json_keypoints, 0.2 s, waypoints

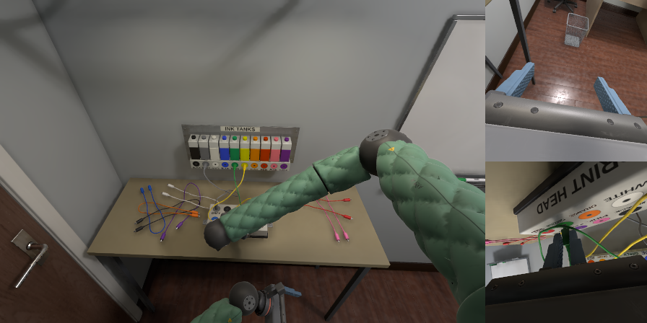R 675 11 929, 69 -40 -60, 50 87 -1, 13. L 403 -167 812, 0 -87 -50, -100 0 0, 99. Base. Camera 146 5 1673, 76 3 -65, 4 -100 0
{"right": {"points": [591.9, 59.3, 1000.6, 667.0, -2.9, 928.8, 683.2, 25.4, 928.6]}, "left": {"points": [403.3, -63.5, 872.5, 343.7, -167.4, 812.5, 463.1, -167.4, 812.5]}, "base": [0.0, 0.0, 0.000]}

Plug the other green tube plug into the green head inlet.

{"right": {"points": [592.2, 58.4, 993.5, 669.1, 2.1, 919.8, 679.0, 19.6, 919.6]}, "left": {"points": [403.2, -63.4, 872.7, 343.6, -167.3, 812.5, 463.1, -167.3, 812.6]}, "base": [0.1, 0.0, 0.000]}
